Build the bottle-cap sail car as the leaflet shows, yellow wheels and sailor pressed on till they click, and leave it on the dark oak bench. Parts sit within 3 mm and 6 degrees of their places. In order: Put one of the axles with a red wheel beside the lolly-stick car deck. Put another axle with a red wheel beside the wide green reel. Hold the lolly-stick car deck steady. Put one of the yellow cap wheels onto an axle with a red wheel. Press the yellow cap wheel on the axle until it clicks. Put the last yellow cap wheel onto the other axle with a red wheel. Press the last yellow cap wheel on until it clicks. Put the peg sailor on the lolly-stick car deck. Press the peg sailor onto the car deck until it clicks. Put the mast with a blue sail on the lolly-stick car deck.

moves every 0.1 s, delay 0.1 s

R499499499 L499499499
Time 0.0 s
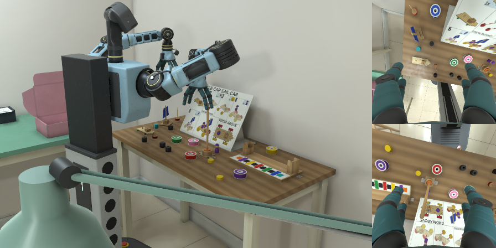C519 R512619677500600500424500565112t519434631i519566631m481566631r481434631e533552604 L474602772500600500576500435112t519566631i519434631m481434631r481566631e401560752

R499491499 L499499499
R499478499
R499468499
R499465499
R499472500
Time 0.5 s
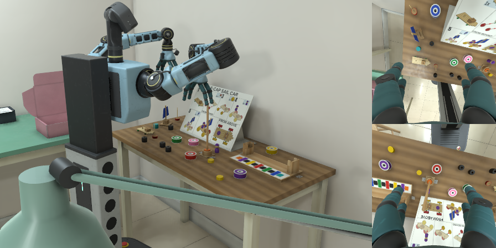C519 R512612676500600500424500565112t519434631i519566631m481566631r481434631e532551603 L474602771500600500576500435112t519566631i519434631m481434631r481566631e401560752

R499484500
hold
hold
hold
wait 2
R498499499
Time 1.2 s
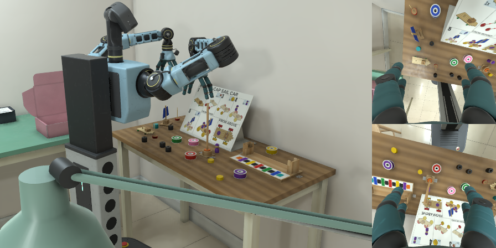C519 R512606676500600500424500565112t519434631i519566631m481566631r481434631e531549602 L474602771500600500576500435112t519566631i519434631m481434631r481566631e401560752

hold
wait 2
B501501499
B505507494
B514517486
B524529477
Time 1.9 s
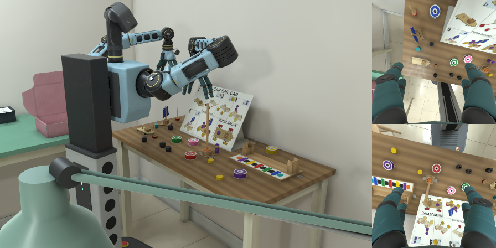C519 R512606677499600501425499566112t519434631i519566631m481566631r481434631e530549604 L476601773500600500575501433112t519566631i519434631m481434631r481566631e402560756

B532539469
B537545464
B540548462
B539547462
B536543465
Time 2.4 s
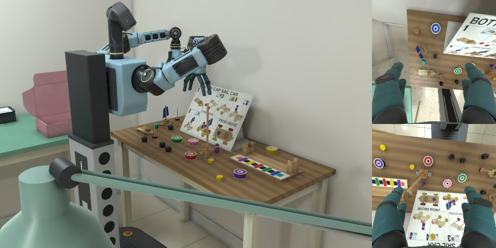C519 R511606696500600500434500575112t519434631i519566631m481566631r481434631e520549619 L488602795500600500566500425112t519566631i519434631m481434631r481566631e413560786

B530535471
B522526479
B512514488
hold
hold
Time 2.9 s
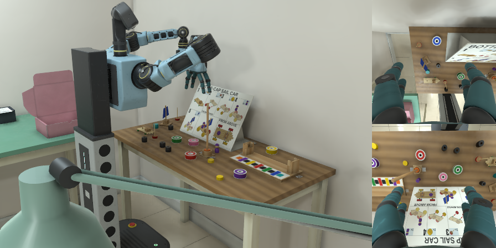C519 R513606705500600500439500579112t519434631i519566631m481566631r481434631e516550627 L496602806500600499561500420112t519566631i519434631m481434631r481566631e420560801

hold
hold
hold
hold
hold
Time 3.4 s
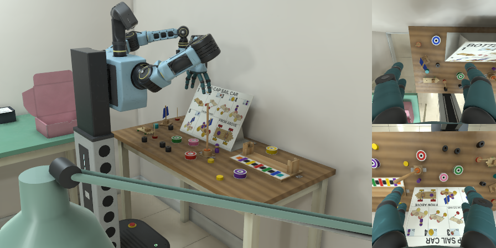C519 R513606704499600500439500579112t519434631i519566631m481566631r481434631e517549627 L496602804500600500561500421112t519566631i519434631m481434631r481566631e421560800

hold
hold
hold
hold
L497505503500499500500t500494500i500506500m500506500r500494500
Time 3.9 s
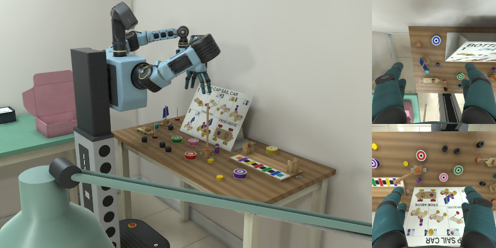C519 R513606703500600500439500579112t519434631i519566631m481566631r481434631e517549627 L496602804500600500561500421112t519566631i519434631m481434631r481566631e421560800

L495510505500498500500t500488500i500512500m500512500r500488500
L492517508500496500500t500488500i500512500m500512500r500488500
L491521509500494500500t500489500i500511500m500511500r500489500
L491525510500492500500t500489500i500511500m500511500r500489500
L492526510500492500500t500489500i500511500m500511500r500489500
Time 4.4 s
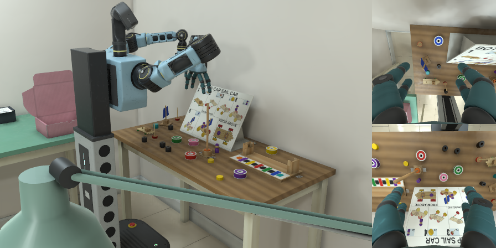C519 R513606703500600500439500579112t519434631i519566631m481566631r481434631e517549627 L494608807500600500565500424087t519551631i519448631m481448631r481552631e418562802

L492526510500492500500t500489500i500511500m500511500r500489500
L492526509500492500500t500489500i500511500m500511500r500489500
L492525509500492499500t500489500i500511500m500511500r500489500
L492526508500492499500t500494500i500511500m500511500r500489500
L492526508500492500500t500495500i500505500m500505500r500495500
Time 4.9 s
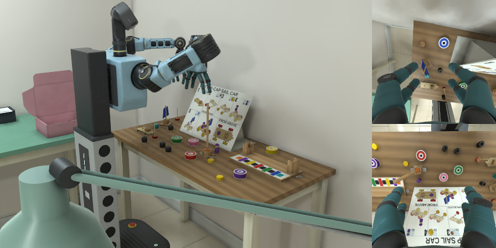C519 R513606703500600500439500579112t519434631i519566631m481566631r481434631e517549627 L491619811500600500573500432053t519533631i519464632m481464632r481536631e415566805

L493526508500492500500t500496500i500505500m500505500r500495500
L493526508500492500500t500495499i500507499m500507499r500493499
L493526509501492500500t500487497i500520495m500520495r500480495
L492526508501492500500t500500499i500501500m500501500r500499500
L493526508500492500500t500504501
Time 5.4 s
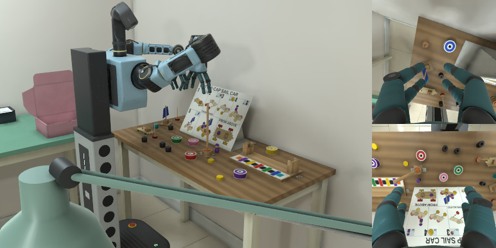C519 R513606703500600500439500579112t519434631i519566631m481566631r481434631e517549627 L489630815500600500581500441028t519523630i519479630m481479630r481521630e412571807

L493526508500492500500
L493526508500492500500
L493526508500492499500i500498500m500498500
L493526507500492499500
L494526506500492499500e499507501
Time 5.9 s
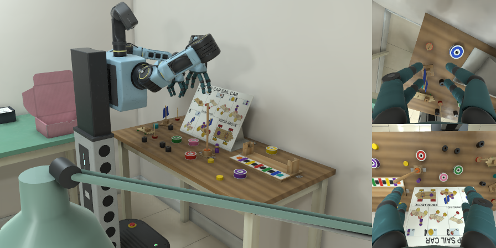C519 R513606703500600500439500579112t519434631i519566631m481566631r481434631e517549627 L486643819500600500588500452042t519529631i519471631m481471631r481529631e410577809

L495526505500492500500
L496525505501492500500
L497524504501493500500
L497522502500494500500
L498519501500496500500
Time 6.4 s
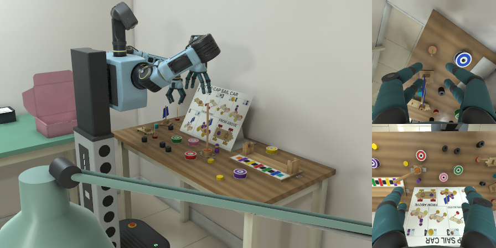C519 R513606703500600500439500579112t519434631i519566631m481566631r481434631e517549627 L485654821500600500593500462042t519529631i519471631m481471631r481529631e411580809

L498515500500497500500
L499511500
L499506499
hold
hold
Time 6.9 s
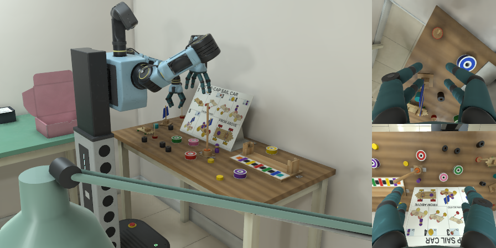C519 R513606703500600500439500579112t519434631i519566631m481566631r481434631e517549627 L484658821500600500594500465042t519529631i519471631m481471631r481529631e412582809

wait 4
L499499499
hold
hold
L498493499504504496500
L497488500508508491500
L494484502514514486500
L491484505518518483500
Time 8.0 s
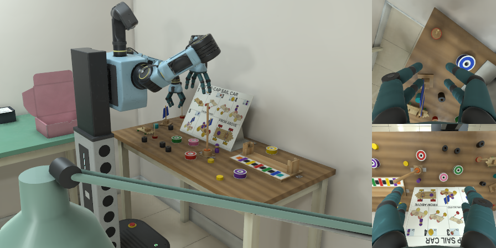C519 R513606703499600500439500579112t519434631i519566631m481566631r481434631e517549627 L484657821504600504592498461042t519529631i519471631m481471631r481529631e409581810

L487488509522521481500
L485493511525522481500
L488500512526521482500
L494506511525519485500
L500510509521515488500
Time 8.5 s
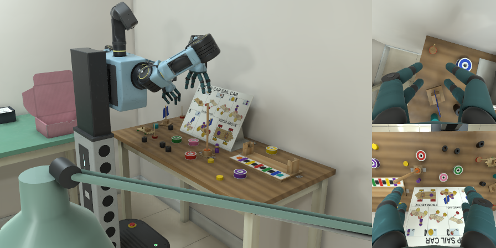C519 R513606703499600500439500579112t519434631i519566631m481566631r481434631e517549627 L480652826534590529575493435042t519529631i519471631m481471631r481529631e389579812

L503510507517512491500
L503507504
hold
L500500500502501499500
hold
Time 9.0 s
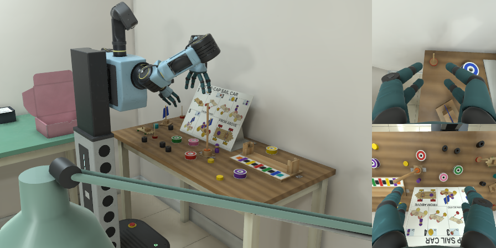C519 R513606704500600500439500579112t519434631i519566631m481566631r481434631e517549627 L481656829550577540563500423042t519529631i519471631m481471631r481529631e384583812

hold
hold
L506511505
L513521511
L518529515e530509501
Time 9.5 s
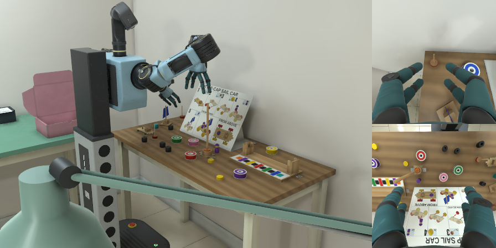C519 R513606703500600500439500579112t519434631i519566631m481566631r481434631e517549627 L483659831550576541563500423042t519529631i519471631m481471631r481529631e386584812

L519529516e530509500
L517527514e529508499
L515524513e526511498
L514521511
L513520510
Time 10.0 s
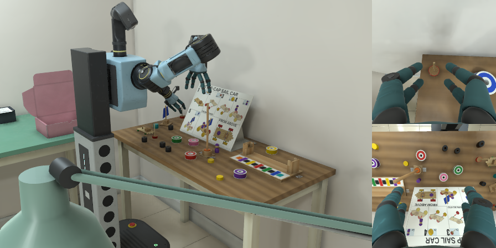C519 R513606703500600500439500579112t519434631i519566631m481566631r481434631e517549627 L491670837550577541563500423042t519529631i519471631m481471631r481529631e398588812

L511518509
L510515508
L508512507
L506510506
L504506503
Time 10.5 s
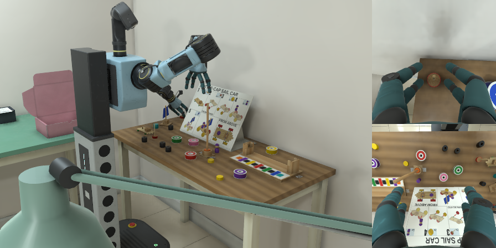C519 R513606703500600500439500579112t519434631i519566631m481566631r481434631e517549627 L495677841550577541563500422042t519529631i519471631m481471631r481529631e404592810

hold
L500500500
Lt500494500i500506500m500506500r500495500
Lt500489500i500511500m500511500
Lt500494500i500505500m500505500r500494500
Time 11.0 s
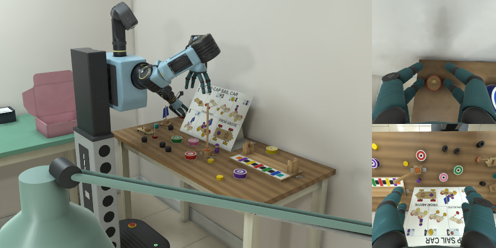C519 R513606703500600500439500579112t519434631i519566631m481566631r481434631e517549627 L496678841550576541563500422032t519524631i519475631m481475631r481526631e405593810

Lt500495500i500505500m500505500r500494500
Li500503500m500503500r500494500
Lt500496499i500506499m500506499r500495499
Lt500493497i500511496m500512496r500489496
Lt500499500i500501500m500503499r500496499
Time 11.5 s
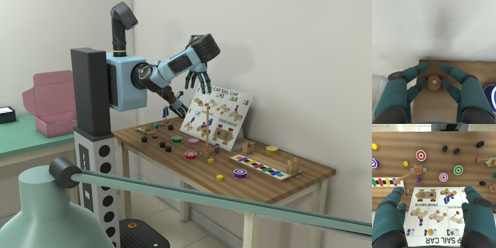C519 R513606703500600500439500579112t519434631i519566631m481566631r481434631e517549627 L496678841550576541563500423017t519517630i519484630m481479631r481521631e405593810

Lt500502501
Lm500503500r500496500
Lm500504500r500495500
Lm500505499r500494499
Li500499500m500506499
L499497499r500493499
L499491499m500507498r500493498
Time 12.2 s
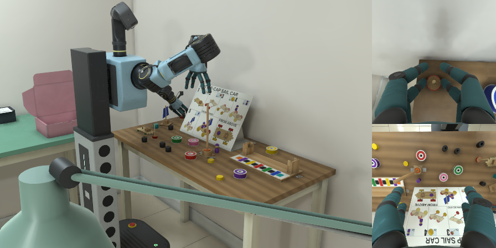C519 R513606703500600500439500579112t519434631i519566631m481566631r481434631e517549627 L496678841550576541563500423020t519518631i519482631m481479632r481521632e405593810

L499485498
L499480496m500508498r500492498
L498475490
L497470482m500509497r500492497
L496464472500498500500r500491497e488482503
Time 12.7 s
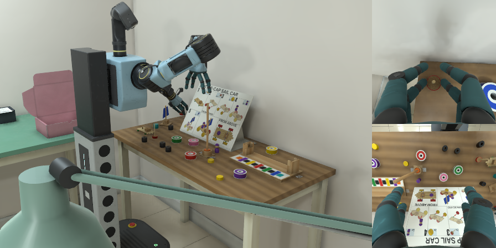C519 R513606703500600500439500579112t519434631i519566631m481566631r481434631e517549627 L495671839550576541563500423021t519518631i519482631m481479632r481521632e402590811

L494462464499496500500m500510497e490481503
L493460455499493501500m500510497r500490497
L492459446499490501500m500511497
L491461438499487502500
L490467431498486502500r500489497
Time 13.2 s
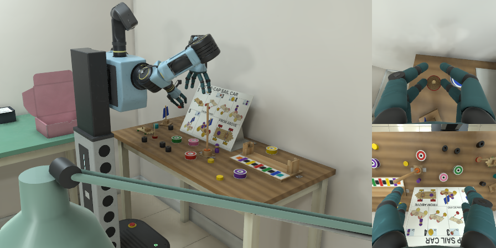C519 R513606703500600500439500579112t519434631i519566631m481566631r481434631e517550627 L492653820545577545571500430021t519518631i519482631m481479632r481521632e398582812

L488480427498485502500m500512496r500489496
L485493425499485501500r500488496
L480505426500484501500m500513496e546504488
L474512428500484501500r500488496
L469519431500484501500r500487496
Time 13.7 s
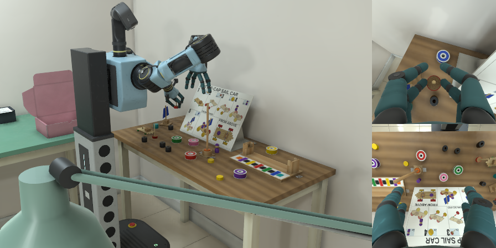C519 R513606703500600500439500579112t519434631i519566631m481566631r481434631e517549627 L485650790533578553585500447021t519518631i519482631m481479632r481521631e413581808

L465528436500485501500m500514496
L467538446500485500500
L474547460501486500500r500486495
L482548475501488500500m500515495
L490542487500492500500
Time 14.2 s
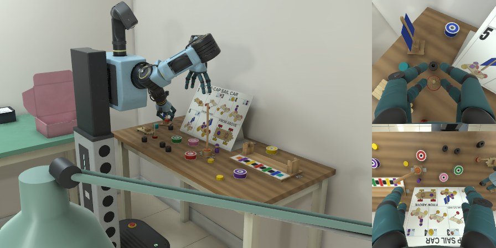C519 R513606703500600500439500579112t519434631i519566631m481566631r481434631e517549627 L473666769521578559594501466021t519518631i519482631m481479632r481520631e428595800

L495529495500495500500m500516495r500485495
L498515498
hold
Lm500517494r500484495
L499500500
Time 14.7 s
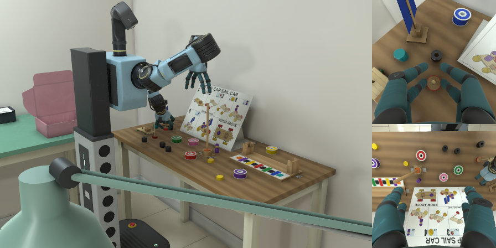C519 R513606703500600500439500579112t519434631i519566631m481566631r481434631e517549627 L471673768518578560595501470021t519518631i519482631m481480632r481520631e430600797

hold
Lm500518494r500483494
hold
Lm500518493
L498500501r500482494
Lm500519493
hold
Lm500519493r500481493
hold
Lm500520493
L500501500m500520492r500480493
L501507502500500502500
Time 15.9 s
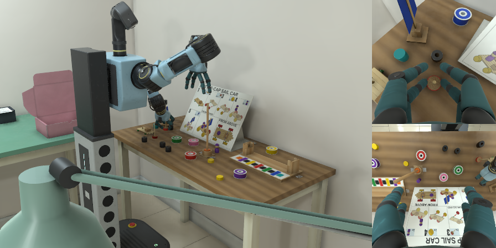C519 R513606703500600500439500579112t519434631i519566631m481566631r481434631e517549627 L471673768518578560595501470021t519518631i519482631m481480631r481521632e429600797

L501513503500500503500
L501514503m500521492r500479492
L500511501t500506500i500494500m500515493r500485493
Lt500510500i500490500m500510494r500489494
L499502500t500508500m500509495r500491495
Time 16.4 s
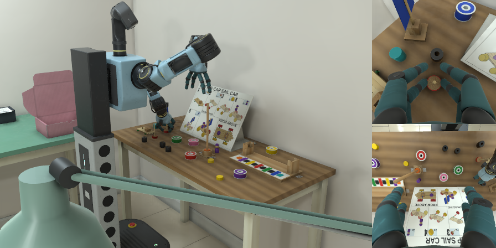C519 R513606703500600500439500579112t519434631i519566631m481566631r481434631e517549627 L472678769516578560595504470027t519522631i519479631m481480631r481521631e430602796

L499501500i500495500m500508496r500492496
Lm500507497r500494497
Lm500505497r500495498
Lm500504498r500496499
Lm500503499r500498499
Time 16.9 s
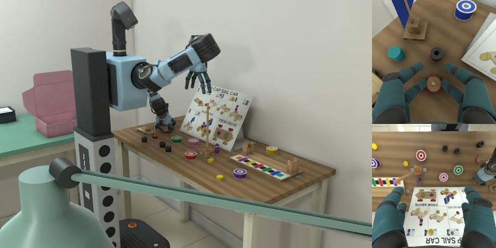C519 R513606703500600500439500579112t519434631i519566631m481566631r481434631e517549627 L472678769516578560595503470039t519528631i519472631m481478629r481521629e430602796

Lm500502500r500499500
Lm500501500r500501500
Lm500501500r500502501
Lm500500501r500503501
Lm500498501r500504502
L499495500m500498501r500505502
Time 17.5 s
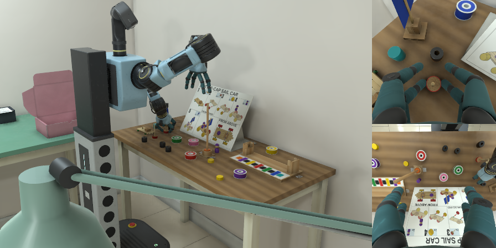C519 R513606703500600500439500579112t519434631i519566631m481566631r481434631e517549627 L472678769516578560595503470039t519528631i519472631m481477630r481522629e430602796

L499487500m500497501r500506502
R495501503500498500500t500512500i500488500m500488500r500512500 L499478500m500496501r500505501
R488503507501496501500 L499471500
R480506513502491501500t500511500i500489500m500489500r500511500 L499466500e500480506
R473510518504485502500t500510499i500490499m500490499r500510499 L499462501e503470505
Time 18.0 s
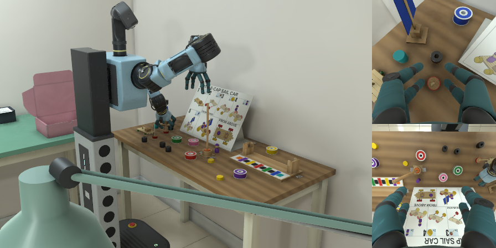C519 R512607704499600500438499578098t519444632i519557632m481557632r481443632e517549628 L472672769516578560595503470039t519528631i519472631m481473631r481528631e429599798

R470514521505481503500t500511500i500490500m500490500r500510500 L499460501498500501500e499465508
R469517522505479503500t500511500i500489500m500489500r500511500 L499461503495500502500e491468511
R469519522506478503500t500512500i500489500m500489500r500511500 L498461513488500504500e471470521
R469519522506478503500t500511500i500489500m500489500r500511500 L495459530480500506500
R469520522507477503500t500511500i500489500m500489500r500511500 L493456547474499507500
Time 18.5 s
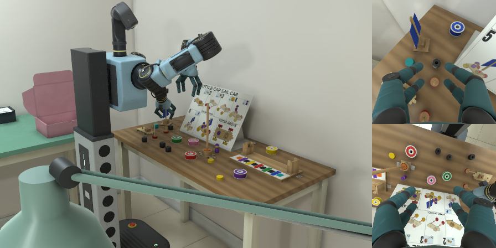C519 R499613714495600506418492557063t519462631i519541631m481541631r481459631e519548638 L472655771514583553595504469039t519528631i519472631m481473631r481528631e422584805

R469520521507477502500t500505500i500490500m500490500r500510500 L491457559470499507500
R469521521507478502500t500504500i500495500m500495500r500505500 L491460563469500507500
R470521520507478502500t500501500i500499500m500499500r500501500e505503527 L491463562470500507500
R471521520508478502500t500508499i500490498m500490498r500510498 L493467554475500505500
R472522519508478501500t500501499i500498499m500498499r500502499 L494472542481500504500
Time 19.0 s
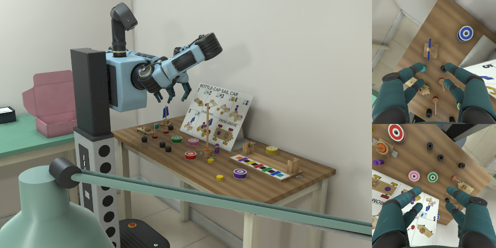C519 R488621722490599512406486530046t519470631i519532632m481532632r481468632e521550646 L469640792504598518595501469039t519528631i519472631m481472631r481528631e396579812

R472522519509478501500i500499500m500499500r500501500 L496480527489501503500
R471521519509479500500t500497500 L497488514
R471521519509479500500 L498495504499500501500
R471521519509479500500
R471521520509478500500
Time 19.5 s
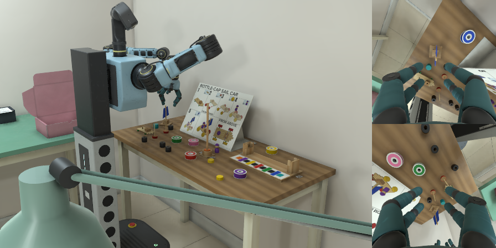C519 R475632732484597520401485494042t519471631i519529631m481529631r481471631e522553662 L467632804500600500595500469039t519528631i519472631m481472631r481528631e391578812

R471521520509479499500
R472522520510479499500
R472523519510479498500
R473524518511479498500
R475526517511479498500
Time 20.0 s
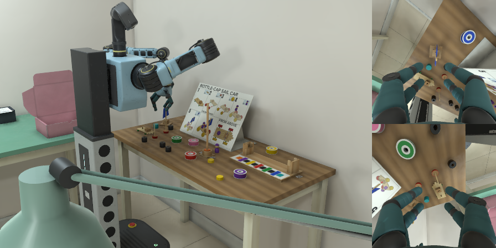C519 R464640741478594525407488465042t519471631i519529631m481529631r481471631e521558673 L467632804500600500595500469039t519528631i519472631m481472631r481528631e391578812

R478528515510480498500e492515527
R482530513510482498500
R487528509508486498500
R492524505506491498500
R496517501
